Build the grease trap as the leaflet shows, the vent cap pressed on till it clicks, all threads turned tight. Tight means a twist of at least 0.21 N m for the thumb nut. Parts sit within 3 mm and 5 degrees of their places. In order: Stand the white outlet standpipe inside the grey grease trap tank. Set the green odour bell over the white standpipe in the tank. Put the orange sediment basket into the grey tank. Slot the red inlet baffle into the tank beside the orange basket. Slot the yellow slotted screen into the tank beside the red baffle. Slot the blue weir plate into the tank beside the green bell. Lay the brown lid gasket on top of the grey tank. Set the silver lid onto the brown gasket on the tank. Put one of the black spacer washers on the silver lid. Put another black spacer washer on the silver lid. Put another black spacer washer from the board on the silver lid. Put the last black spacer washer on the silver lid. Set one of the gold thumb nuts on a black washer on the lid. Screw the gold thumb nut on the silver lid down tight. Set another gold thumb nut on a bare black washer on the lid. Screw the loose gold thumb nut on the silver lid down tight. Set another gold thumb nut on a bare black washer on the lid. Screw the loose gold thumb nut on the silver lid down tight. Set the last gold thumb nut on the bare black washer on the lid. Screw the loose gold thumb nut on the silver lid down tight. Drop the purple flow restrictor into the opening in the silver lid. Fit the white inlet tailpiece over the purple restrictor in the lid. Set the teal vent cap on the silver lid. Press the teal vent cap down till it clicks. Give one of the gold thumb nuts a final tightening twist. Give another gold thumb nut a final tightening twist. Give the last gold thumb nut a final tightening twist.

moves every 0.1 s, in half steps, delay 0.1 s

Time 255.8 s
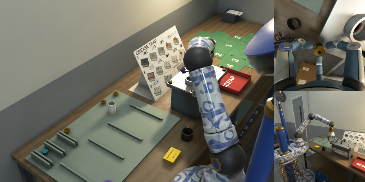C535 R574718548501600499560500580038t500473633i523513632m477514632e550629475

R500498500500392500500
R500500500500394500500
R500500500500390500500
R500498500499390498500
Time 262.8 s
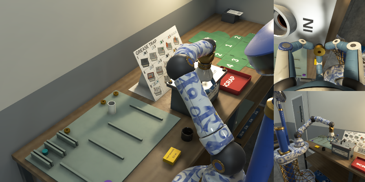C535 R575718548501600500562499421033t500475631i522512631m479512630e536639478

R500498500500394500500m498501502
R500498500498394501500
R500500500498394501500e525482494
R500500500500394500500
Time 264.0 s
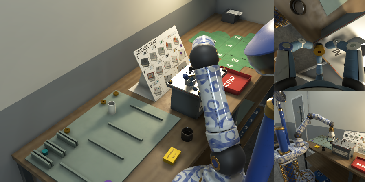C535 R575718548501600500509500600038t500473633i523513632m477513632e554627474

R500500500500394500500
R500500500500396500500
R500498500500394500500
R500498500500394500500
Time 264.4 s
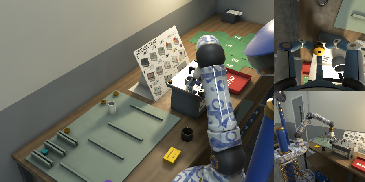C535 R574718548501600500435501576038t500473633i523513632m477513632e559625474

R500500500500394500500
R500500500500394500500
R500500500499394498500
R500500500499396498500
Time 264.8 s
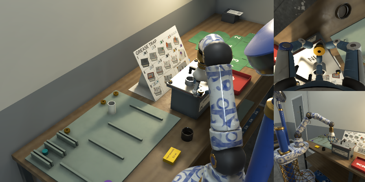C535 R574718548501600500400501506038t500473633i523513632m477513632e565624473

R500500500498394501500
R500498500498402501500
R500498500500438500500
R500500500500478500500
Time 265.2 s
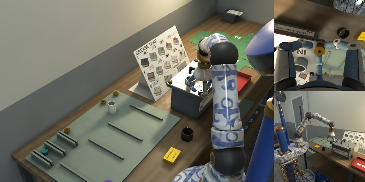C535 R574718548501600499422500438038t500473633i523513632m477513632e569624473

hold
hold
Rt500503500i498499500m502499500
R499498498500504500500t500509500i493496500m507496500
R499498498500508500500t500512500i490494500m510494500
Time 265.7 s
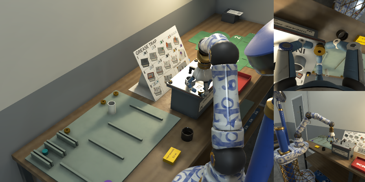C535 R574718548501600499424500434037t500474633i523513632m477513632e570624473

R500498500500512500500t500502499i495498498m505498498
R500500500500522500500t500505495i491495493m509495493
R499502498502538499500t500511491i484491487m515491487
R500498500502566499500t500512492i484491487m515491487e480500499
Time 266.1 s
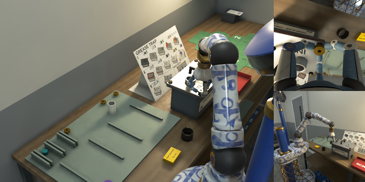C535 R574718548501600499418500443024t500479632i518510632m483510632e569624473

R502496499500590500500t500511493m514492489
R500498497500600500500i485492489
R500496497500604500500m514492490
R499496498500606500500
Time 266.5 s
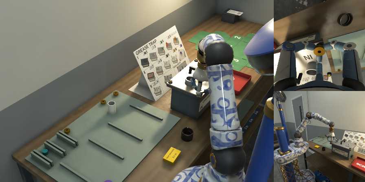C535 R574718548501600499400501499022t500481631i517509631m483509631e565624473

R499496498500606500500
R499496498503604500500
R499498498502602499500
R499496498500606500500
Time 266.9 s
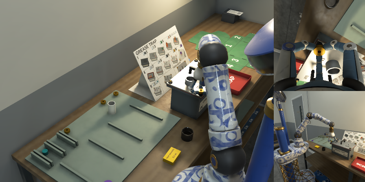C535 R575718548501600499429501570022t500481631i517510631m483509631e561625474

R499496498500604500500e470508502
R499498498502604499500
R497498500502604499500
R497498500500604500500
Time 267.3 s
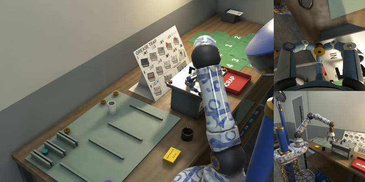C535 R575718548501600499499501600022t500481631i517510631m483509631e555627474

R497498500500604500500
R497498500500604500500i486490489
R498498501502604499500
R498498501502604499500
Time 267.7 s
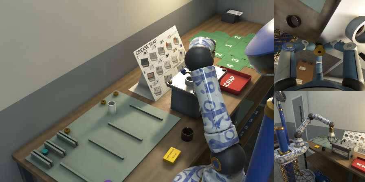C535 R575718548500600499570500572022t500481631i517510631m483509631e550629475

R498498501500604500500e468518503
R498498501500604500500
R498498501502604499500
R500498500500604500500
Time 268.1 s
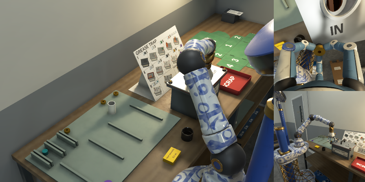C535 R575718548500600499600500502022t500481631i517509631m483509631e544633476

R500498500500604500500
R500498500500604500500e470526509
R500498500499604498500
R501498502499604498500
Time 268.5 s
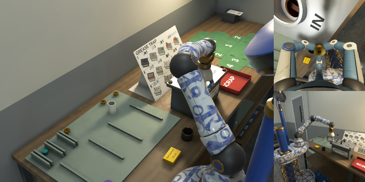C535 R574718548500600500572500431022t500481631i517509631m484509631e538637477

R501498502500604500500
R503498500502606499500
R502498499500596500500
R502498499500562500500
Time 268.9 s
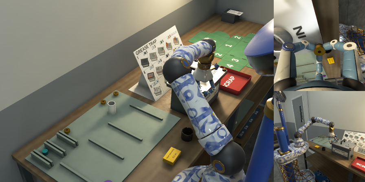C535 R574718548501600500502500400022t500481631i517509631m484509631e532643479

hold
hold
hold
Rt500505497i492495495m507496496
R502498499500496500500t500499500i499500500m501500500
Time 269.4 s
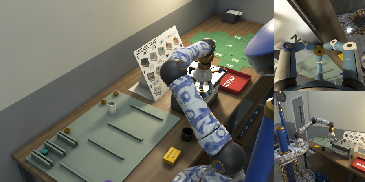C535 R574718548501600500475500403022t500481631i517509631m484509631e531644480

R502498499500488500500i501500500m499500500e498502501
R503498500500474500500t500499500i501500500m499500500
R503500500500440500500t500499499i502501499m499501499
R502500499500408500500t500498499m499501499
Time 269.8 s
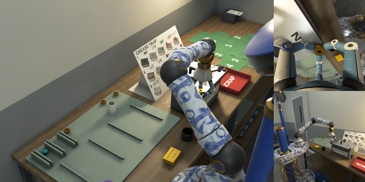C535 R575718548501600500491500400027t500479631i519510632m481510632e531644480

R500500500498392501500t500495500i504502500m497503500
R498498501500390500500t500496501i503503501m496503501
R500498500500388500500e523476491
R499498498500388500500t500499501i501501501
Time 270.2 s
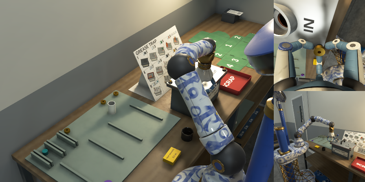C535 R575718548501600500564499423035t500474631i522512631m478513632e537638478

R500500500500388500500t500499501
R500500500500390500500
R499498498500390500500
R499498498500390500500
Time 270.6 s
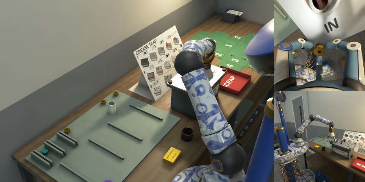C535 R575718548501600500600499497037t500473633i523513632m477513632e542633476

R502500499500390500500m500500501
R501500502500390500500
R500498500497390500500e523490498
R500498500497390500500
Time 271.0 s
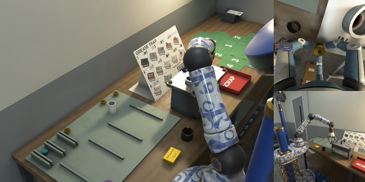C535 R575718548501600500570500571037t500473633i523513632m477513633e549629475

R498500501500390500500
R500500500501390502500
R499498498498390501500
R500498500500390500500
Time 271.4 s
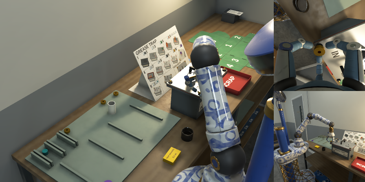C535 R574718548501600500495500600037t500473633i523513632m477513633e555627474

R500500500500388500500
R502500499500390500500
R500500500500390500500
R500500500500390500500
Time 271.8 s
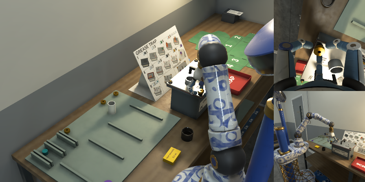C535 R575718548501600500423501563037t500473633i523513632m477513633e561625473

R500498500499390498500
R500498500499390498500e514498500
R500500500500388500500
R500500500498396501500
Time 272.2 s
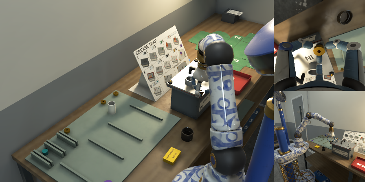C535 R574718548501600500401501486037t500473633i523513632m477513633e565624473

R502500499500436500500
R500500500500478500500
hold
hold
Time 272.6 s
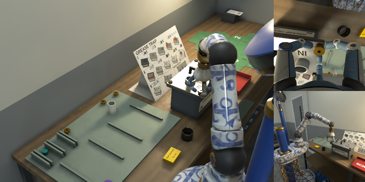C535 R574718548501600499414500449037t500473633i523513632m477513633e568624473

Rt500503500i498499501m503499500
R498500501500502500500t500509500i493496501m508496500
R498500501500506500500t500506500i494497500m505497500
R500500500500512500500t500503498i495497497m505497497
R500500500500524500500t500507495i490494492m510494492
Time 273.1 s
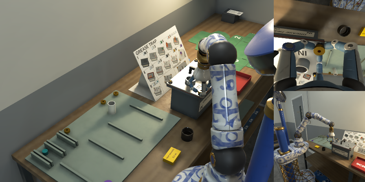C535 R574718548501600499413500451026t500479633i519510633m482511633e568624473

R500500500500538500500t500512492i484491487m516490487
R500498500500566500500i484491488
R499496498500594500500
R499496498500606500500m514492490
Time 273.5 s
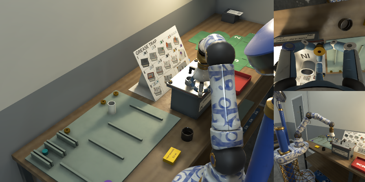C535 R574719548501600499402500480022t500480631i517509631m484509631e566624474

R499496498502610499500
R499496498502610499500t500511493
R499496498500608500500
R499496498501608502500e470506502
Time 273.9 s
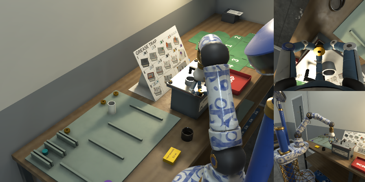C535 R575719548501600499418501557022t500480631i517509631m484509631e562625474

R497498500502610499500
R497498500500608500500
R497496500500608500500
R497496500500610500500
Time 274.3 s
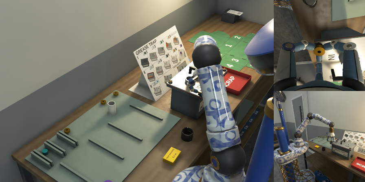C535 R575719548501600499485501599022t500480631i517509631m484509631e556627475

R497498500502610499500
R497498500502610499500
R496498501502608499500
R497498502500608500500
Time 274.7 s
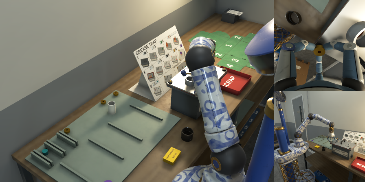C535 R575719548501600499562500579022t500480631i517510631m484509631e550629475

R497498502500608500500e467518506
R497498502502608499500
R497498502502608499500
R498498501500608500500
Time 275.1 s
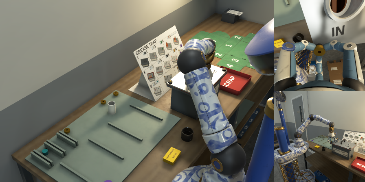C535 R575719548501600499600499508022t500481631i517510631m484509631e544632476

R500498503500610500500
R500498503502608499500i486490489m515493489e469528507
R500498503502606499500
R500498503500608500500
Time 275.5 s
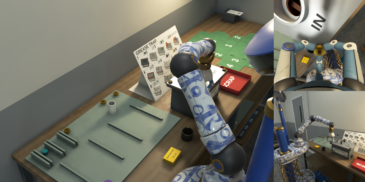C535 R574719548501600499575499433022t500481631i517510631m484509631e538637477

R501498502500610500500
R501498502500608500500
R501498502500600500500e475532510
R503498500500566500500i481494489m511489491
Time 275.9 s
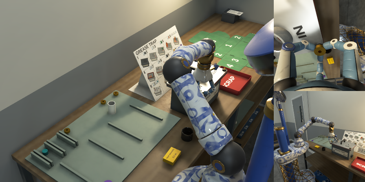C535 R574719548500600500504500400022t500481631i520507631m487512630e532642479

Ri481497489m509486490
hold
R500500500i481500489m508483490
hold
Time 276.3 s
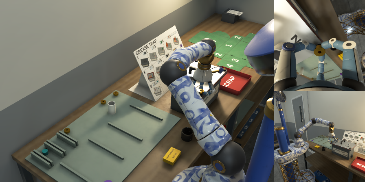C535 R574719548500600500475500403022t500482630i519504630m488514630e530645480

hold
Ri481501490m508483490
hold
R500498500500504500500i480501490m508482490
